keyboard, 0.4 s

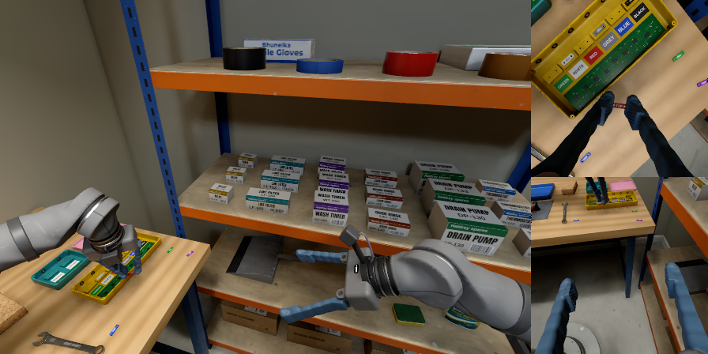R 64 450 335, -78 54 33, 32 -11 94, 124. L -361 542 445, -8 96 26, 93 -2 37, 16. Camera 602, 0 50 87, 100 0 0

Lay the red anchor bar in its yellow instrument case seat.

L> a29 w15 k1 q15 l1 x1
